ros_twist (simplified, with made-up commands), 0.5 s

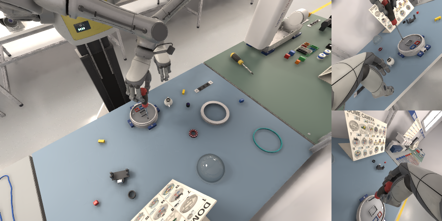R 596 5 212, 0 -1 -100, 42 -91 1, 26, tips 15 28 134, 25 70 135, 7 71 135, -11 65 132. L 432 192 94, 0 0 -100, -98 20 0, 42, tips 14 -22 134, 26 -80 135, 7 -80 135, -11 -44 71. Base. Camera 1014 -154 705, -50 31 -81, 57 82 -4

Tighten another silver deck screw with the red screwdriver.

right_twist: {linear: {x: -0.005, y: 0.002, z: -0.001}, angular: {x: 0.00, y: 0.02, z: 2.05}}
right_gripper: {position: 0.011}
right_thumb: {thumb_x: 0.000, thumb_y: 0.000, thumb_z: 0.000}
right_index: {index_x: 0.000, index_y: 0.000, index_z: 0.000}
right_middle: {middle_x: 0.000, middle_y: 0.000, middle_z: 0.000}
right_ring: {ring_x: 0.000, ring_y: 0.000, ring_z: 0.000}
left_twist: {linear: {x: 0.000, y: 0.000, z: 0.000}, angular: {x: 0.00, y: 0.00, z: 0.00}}
left_gripper: {position: 0.042}
left_thumb: {thumb_x: 0.000, thumb_y: 0.000, thumb_z: 0.000}
left_index: {index_x: 0.000, index_y: 0.000, index_z: 0.000}
left_middle: {middle_x: 0.000, middle_y: 0.000, middle_z: 0.000}
left_ring: {ring_x: 0.000, ring_y: 0.000, ring_z: 0.000}
cmd_vel: {linear: {x: 0.000, y: 0.000}, angular: {z: 0.000}}
